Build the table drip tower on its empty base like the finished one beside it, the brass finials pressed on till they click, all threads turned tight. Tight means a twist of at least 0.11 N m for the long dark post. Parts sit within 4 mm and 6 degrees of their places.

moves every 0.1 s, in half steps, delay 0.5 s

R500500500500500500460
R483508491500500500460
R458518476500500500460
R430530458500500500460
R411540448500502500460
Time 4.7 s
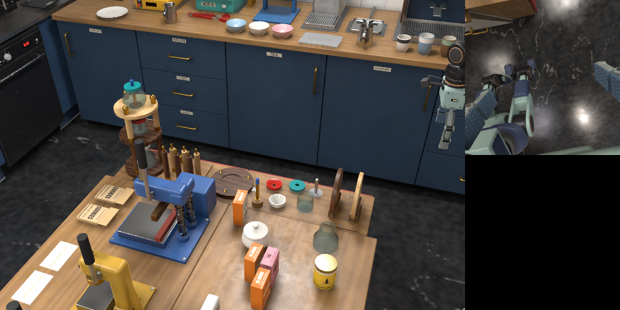C537 R660724560500600500527500596138e699625487

R398544441500504500460
R396544441
R398542441500504502500
R396542439
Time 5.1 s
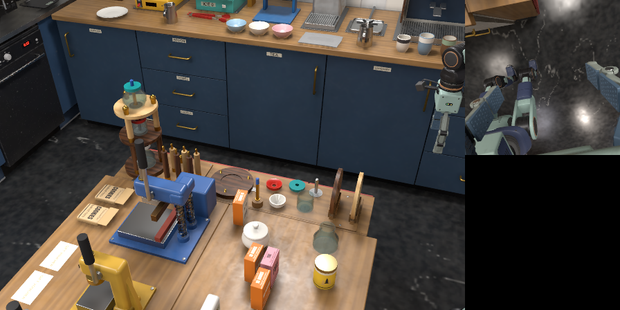C537 R654727557500600500527500596115e698625487

R396542441500504502500
R396542441
R396542441498504502500
R396544439498504502500e431538532
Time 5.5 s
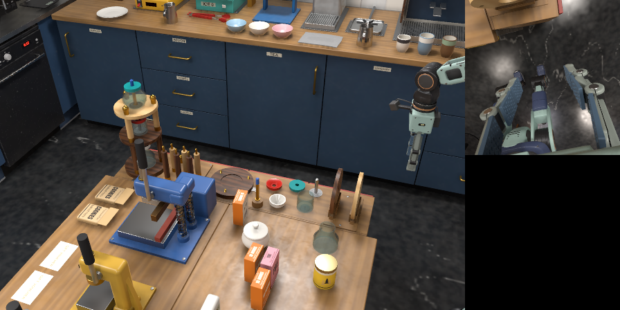C537 R632736544501600500529500596068e692627492

R398544441500504502500
R398544441500504502500
R398546443500504502500
R401548445
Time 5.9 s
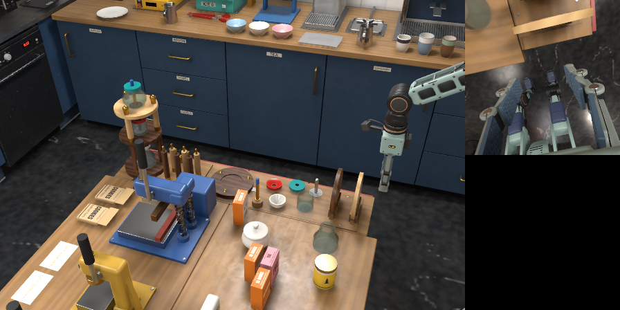C537 R609746531501600500532500595068e681632500

R418544455500502502500
R439540465
R466528483
R488512495
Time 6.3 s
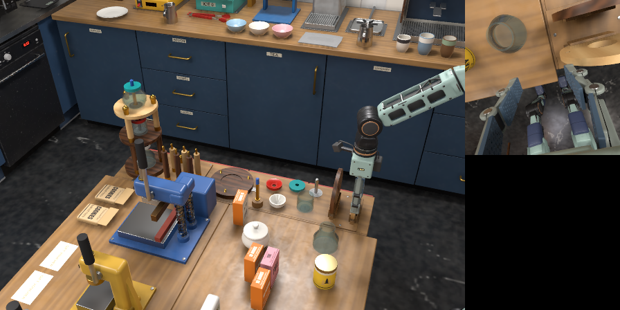C537 R586755519501600500535500594068e664641505

hold
hold
hold
R500502502
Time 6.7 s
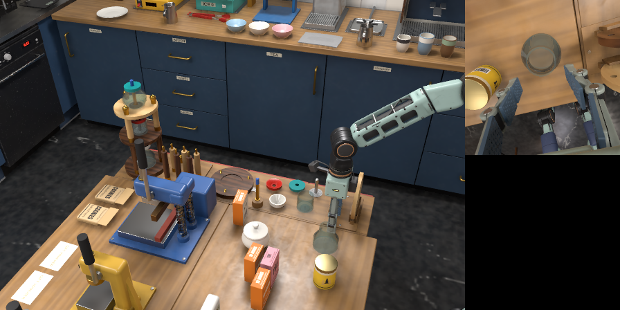C537 R570765510501600500536500593068e647652504

R493514511
R484530518
R487546513
R495552507
R500532500
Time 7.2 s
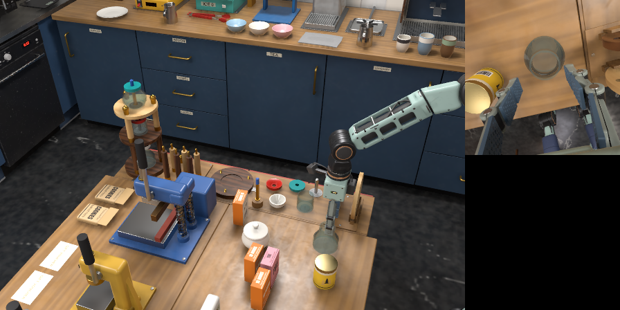C537 R570766510500600500536500593068e646653504

R500510500
hold
R500498500500500502474
hold
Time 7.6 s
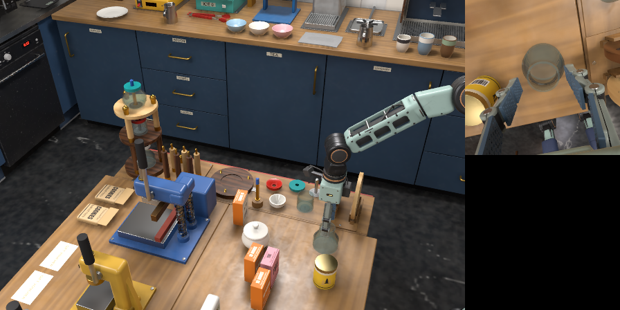C537 R567772512500600500536500593068e643657506

R500500500
hold
hold
hold
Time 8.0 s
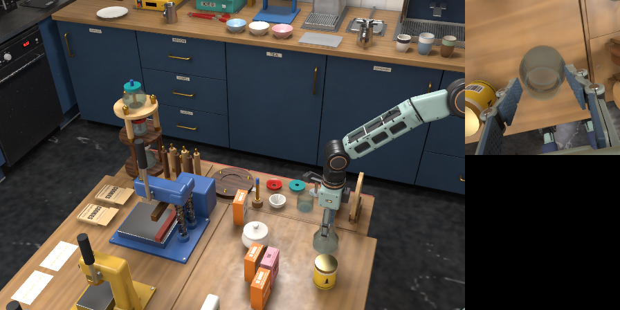C537 R567776512500600500536500593068e641659506

hold
R500500500500500500490
hold
hold
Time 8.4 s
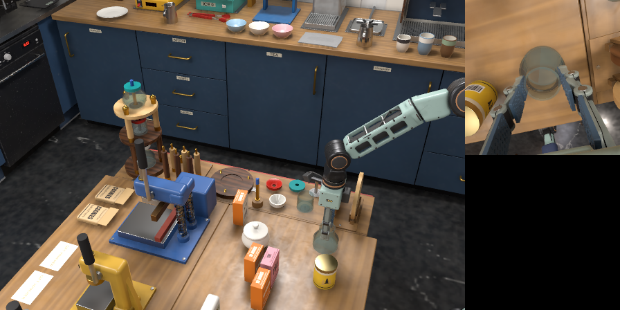C537 R567776512499600500536500593049e642659506

hold
hold
R500490500
R500472500e510490501
R504430498e524470496
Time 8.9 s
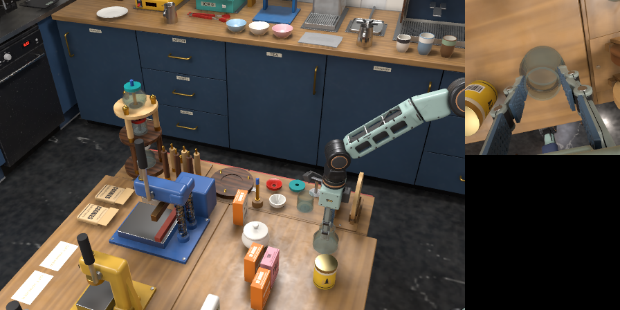C537 R567776512499600500536500593048e642659506

R512394495e539452486
R525374490e552438477
R539372486e560436472
R554376479500500498500e569432466
R570386474e579434459
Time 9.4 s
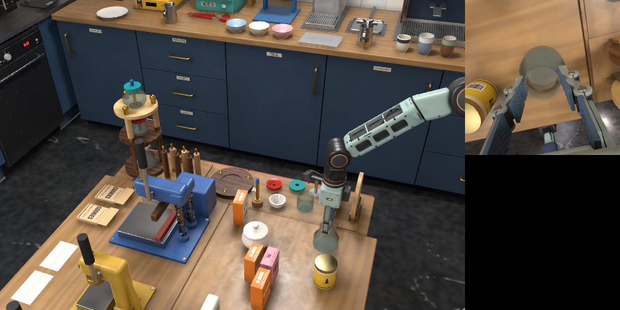C537 R567772512499600500536500593048e645656506

R581404468e584436452
R587422466e585442446
R574460471e564462456
R552494479
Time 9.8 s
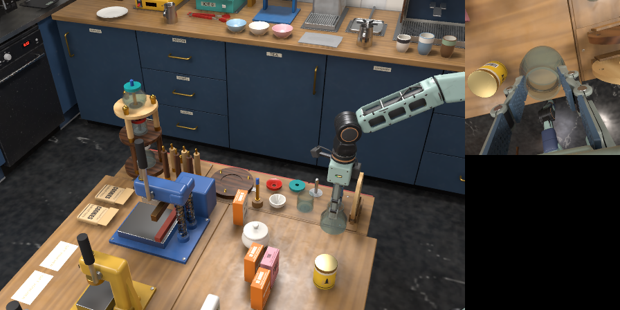C537 R572748510499600500536500593048e654645502

R525506490500500496500
hold
hold
hold
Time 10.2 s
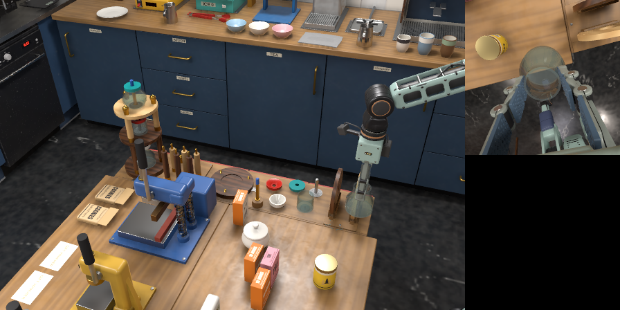C537 R589727504499600500536500593048e673631491

hold
B500499501
B500497502
B499495503
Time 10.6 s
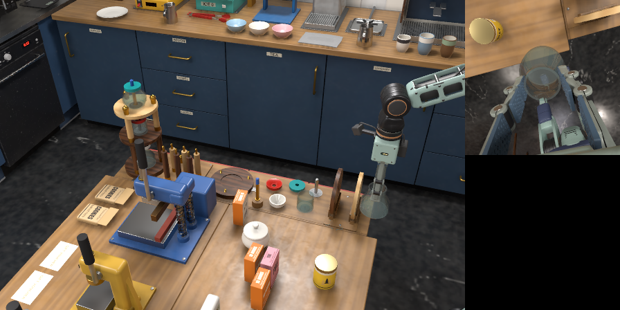C537 R596726501500600500536500593048e678628487

B499492505
B499490506
R500500502 B499488507
B499486509
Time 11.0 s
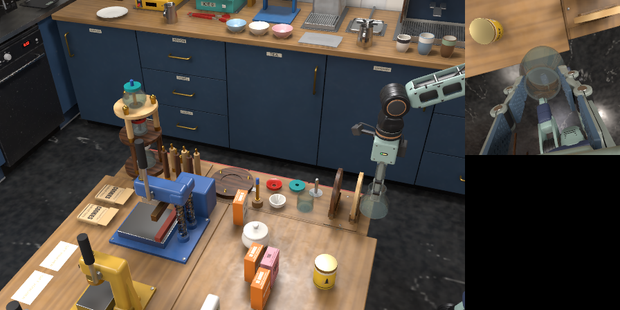C537 R596726501500600500536500593048e678628487

B499484511
B498483511
B498481512
B498478514
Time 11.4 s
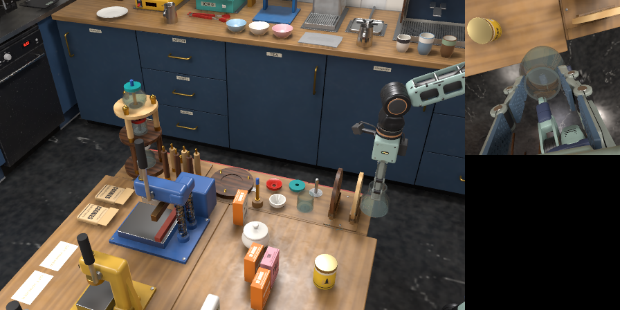C537 R596726502500600500534500594048e679628489

B498476516
B498475516
B498474517
B497471518
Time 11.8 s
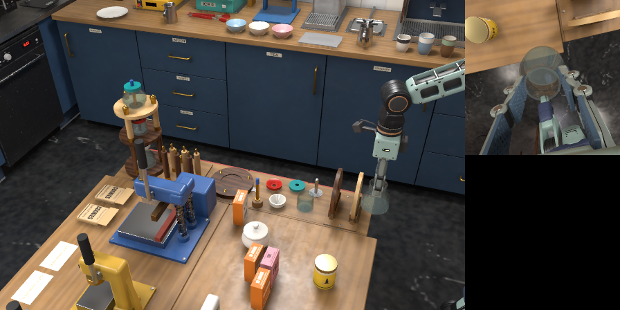C537 R598726505500600500531500595048e680628495

B497470519
B497468520
B498467521
B497466522
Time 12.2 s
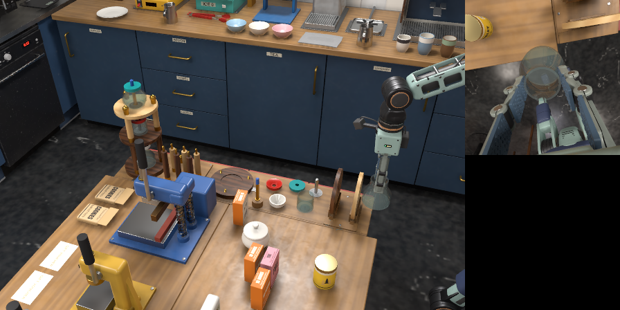C537 R599726510500600500527500596048e682628503

B497465523
B497464523
B497462524
B497462524
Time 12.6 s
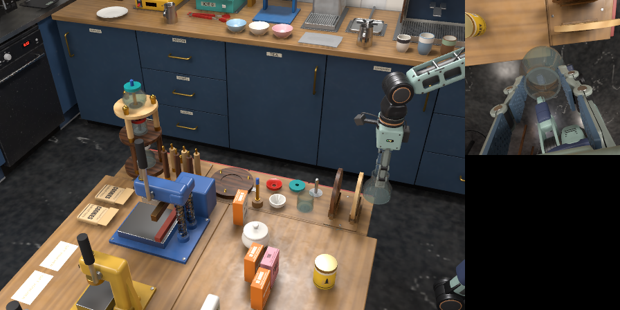C537 R602726516500600500521500598048e684628514

B497461525
B497461525
B497460526
B497460526
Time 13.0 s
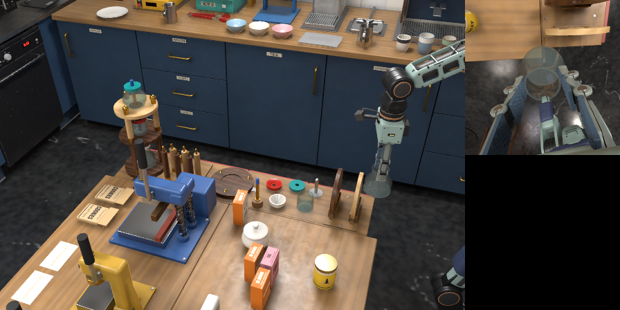C537 R603726523500600500514500599048e686628526

B497459526
B497460526
B497460526
B497460526
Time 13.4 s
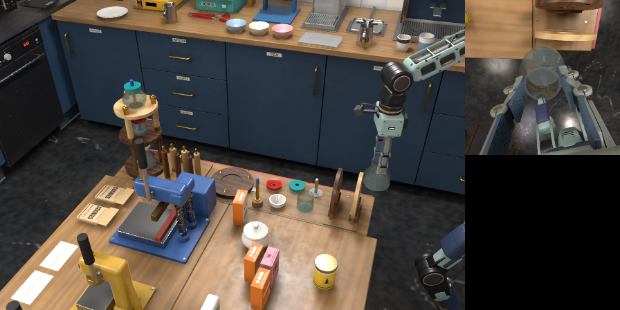C537 R605726531500600500507500600048e687628540

B496460525
B496460525
B497460525
B497461525
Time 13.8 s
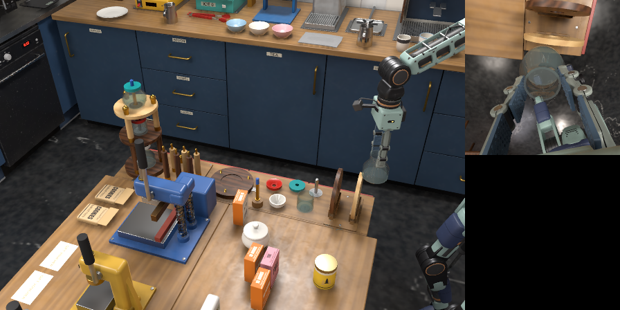C537 R605726540500600500498500600048e686628559

B497462525
B497463524
B497464523
B497465522
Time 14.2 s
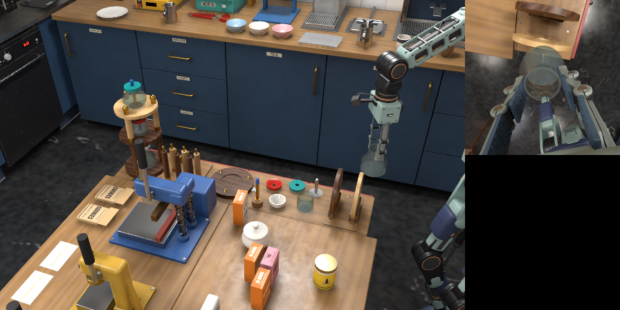C537 R606726548500600500491500600048e685628570

B497466522
B498467521
B498468521
B497469520
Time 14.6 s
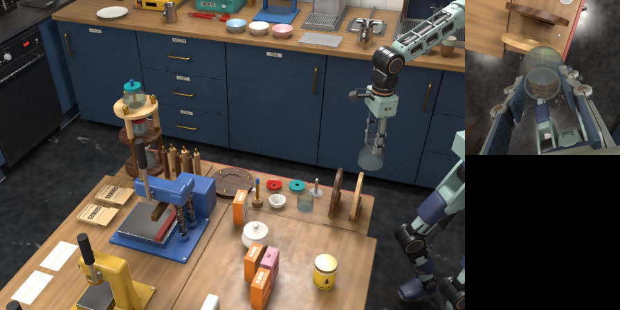C537 R605726555500600500483500599048e683628584

B497472518
B498473517
B498475516
B498476515
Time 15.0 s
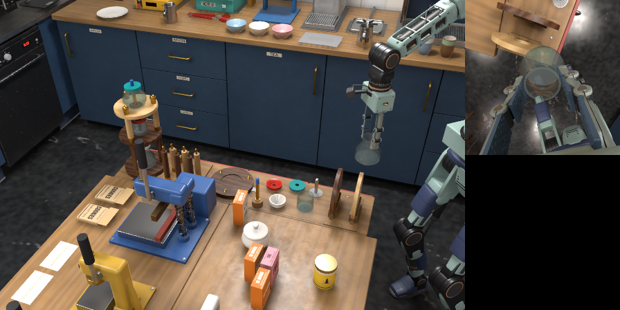C537 R604726562500600500477500597048e680628596

B498478514
B498480513
B498482512
B498484511
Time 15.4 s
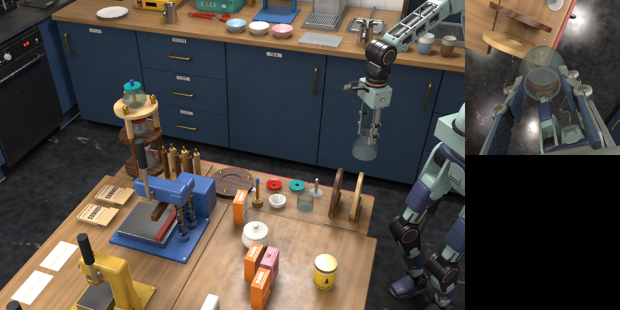C537 R603726568500600500472500596048e677628606

B499486509
B499488507
B499490506
B499492505
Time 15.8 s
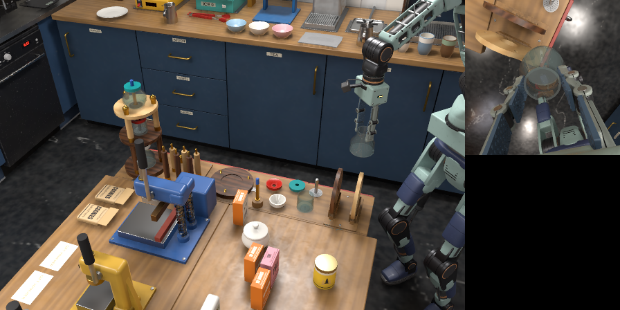C537 R602726572500600500468500595048e674628613

B500494504
B500496502
hold
B500499501
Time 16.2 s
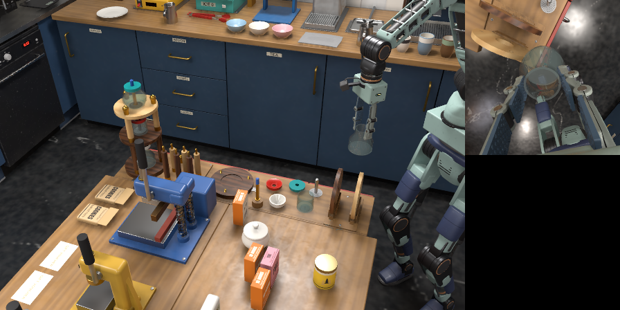C537 R601726575500600500465500594048e672628618

B501497503
B501495504
B502492505
B503489507
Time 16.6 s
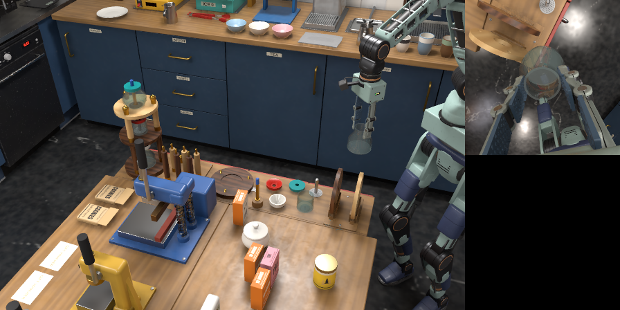C537 R601726576500600500464500593048e671628620

B504487509
B504485510
B505483511
B505481513
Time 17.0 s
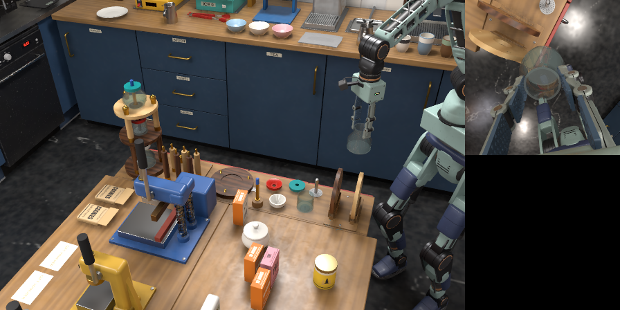C537 R600726576500600500463500593048e670628621

B506479515
B506478516
B507476516
B508473518
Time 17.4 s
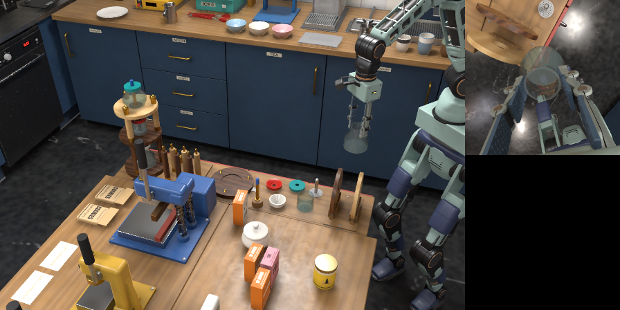C537 R597726578500600500461500592048e667628624

B509472519
B509471520
B509469522
B509467523
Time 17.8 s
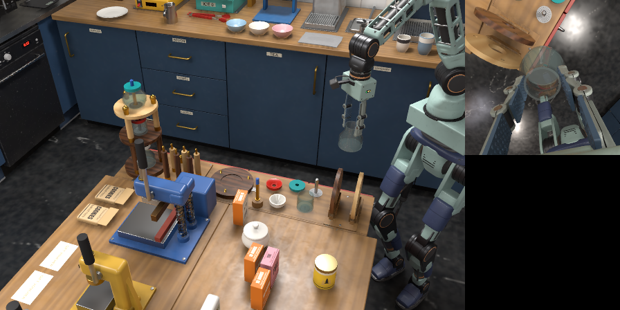C537 R593726580500600500457500590048e660628629

B510466523
B510465523
B511464525
B511463526
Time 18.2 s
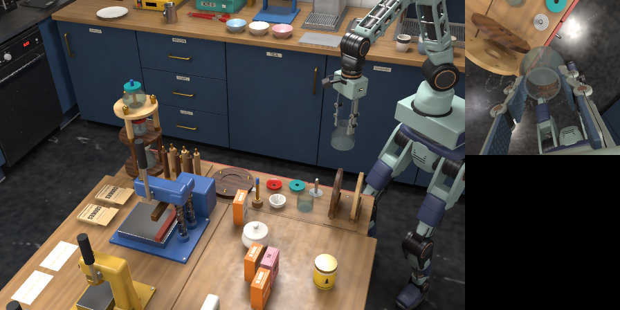C537 R587726582500600500452500587048e651628635

B511461526
B511461526
B512461527
B512461528
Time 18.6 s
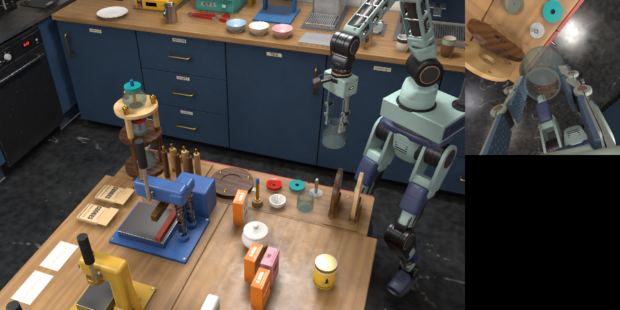C537 R579726585500600500445500584048e640628642

B512460527
B512459527
B512460527
B512460528
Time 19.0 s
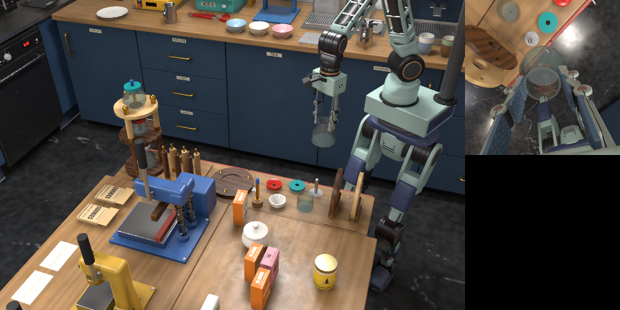C537 R571726587500600500439500579048e627628649

B512461527
B512461527
B512461527
B511462526
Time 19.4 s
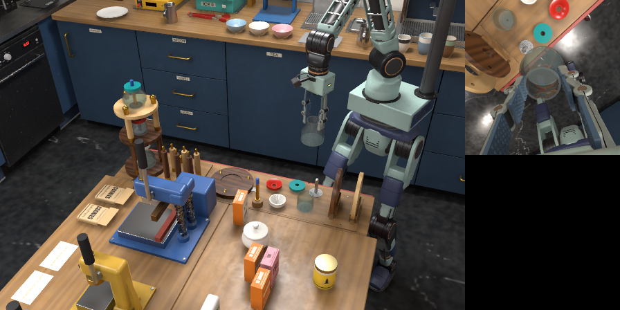C537 R562726589500600500433500574048e613628655

B511462526
B511463525
B511464525
B510466523
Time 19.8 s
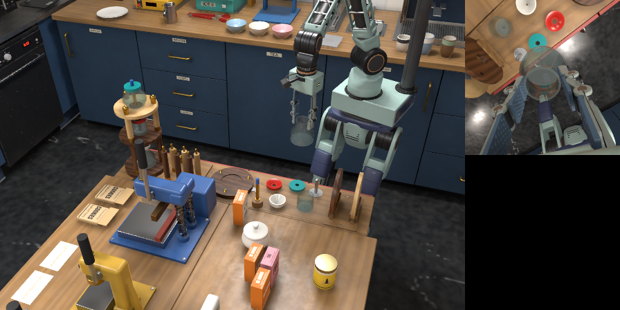C537 R553726589500600500427500568048e598628660

B510467523
B509469521
B509470521
B508471520
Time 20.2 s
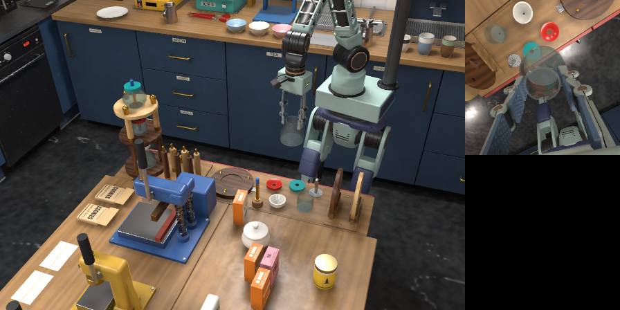C537 R544726589500600500422500562048e583628663

B508472519
B507475517
B507477516
B506478515
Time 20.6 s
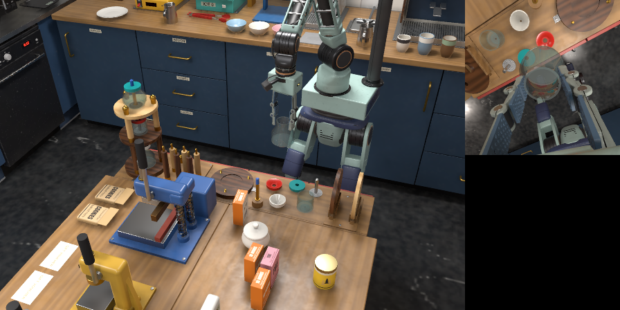C537 R536726589500600500418500557048e570628665

B505480513
B505483512
B505485510
B504487509
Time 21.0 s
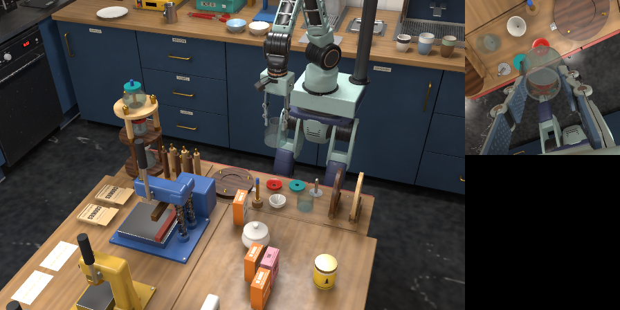C537 R530726588500600500414500551048e557628666

B503489507
B502491506
B502493505
B501496503
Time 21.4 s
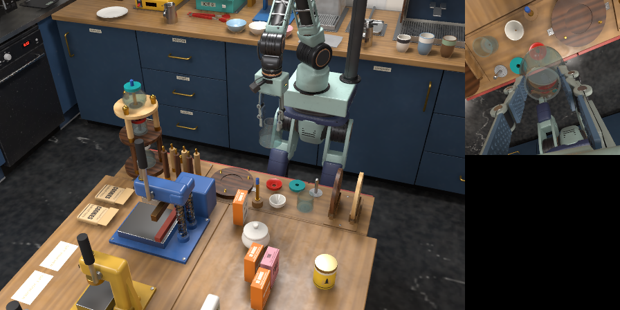C537 R526726587500600500412500548048e552628666

hold
hold
hold
hold
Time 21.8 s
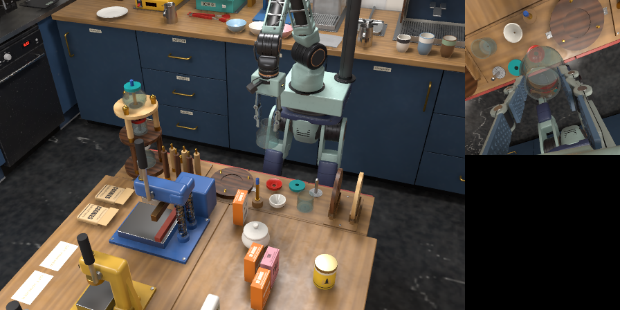C537 R524726586500600500411500546048e547628666

R480524502500502500500
R460550506
R440574507500506500500
R428586507498510500500
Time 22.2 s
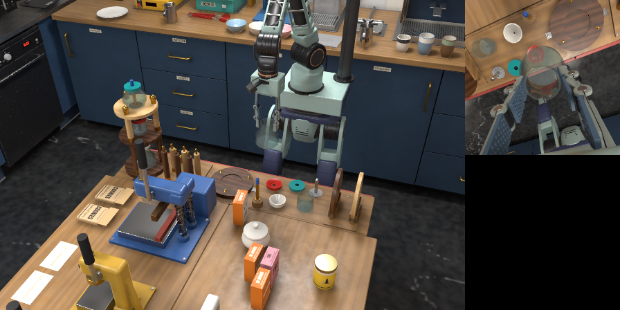C537 R524726586500600500411500546048e546628666

R422594507498512500500
R423594509498512500500
R423594509498512500500
R430590506498510500500
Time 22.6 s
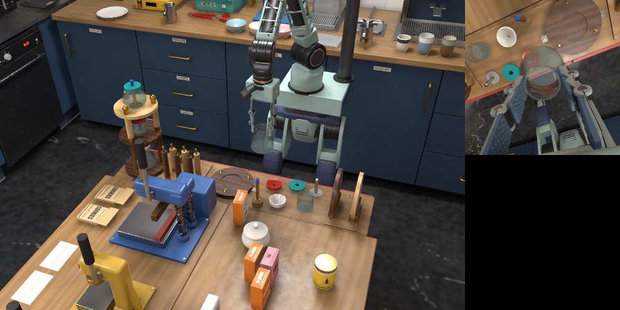C537 R518734587500600500412500547048e544630665

R448576505498506502500e452540480
R470558503
R488528501500502502500
hold
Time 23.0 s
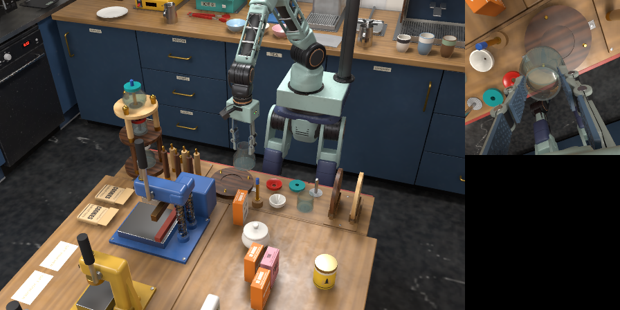C537 R501754589501600500416501555048e531637659

R500498500500500500500
hold
hold
R500500500
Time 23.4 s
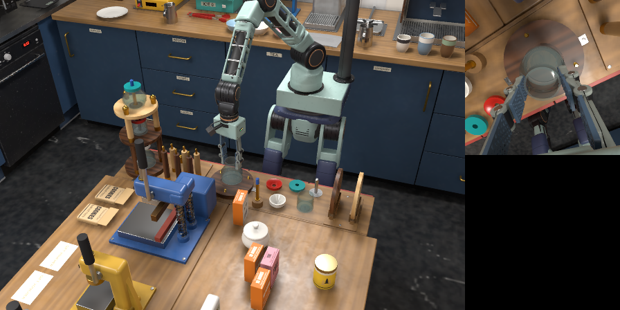C537 R492770590500600499419501558048e521645654

R500502500
R500506500
R500508500
R500508500
R500506500
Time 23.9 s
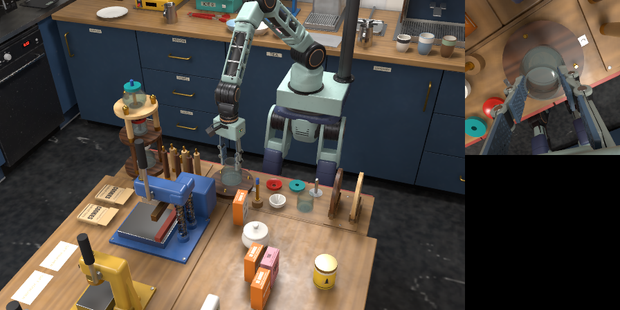C537 R491770590500600499419500558048e520646654

R500506500
R500506500
R500508500
hold
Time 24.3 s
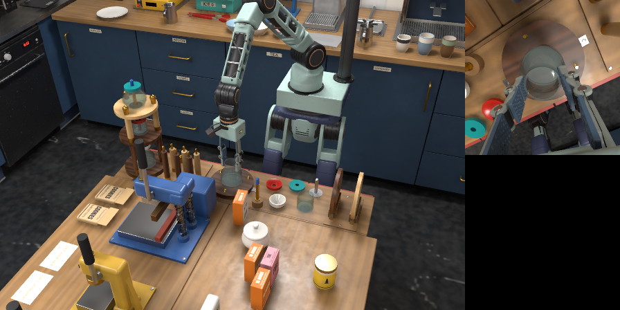C537 R491771590500600499419500558048e520646653

R500498500
hold
hold
hold
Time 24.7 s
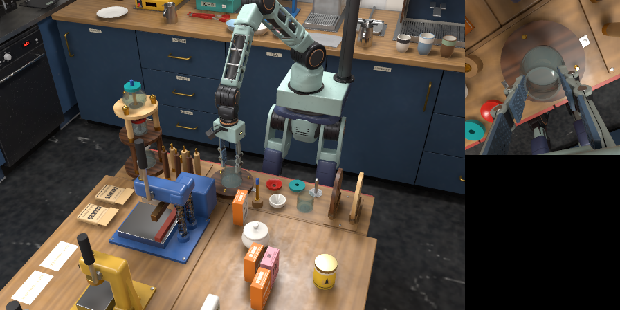C537 R491773590500600499419500558048e519647653

hold
hold
R502500500500500500515
hold
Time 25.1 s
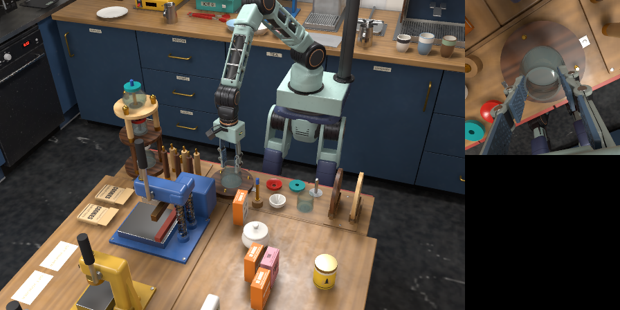C537 R491773590500600499419500558048e519647653

R500500502
hold
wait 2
R500470500
R504442498
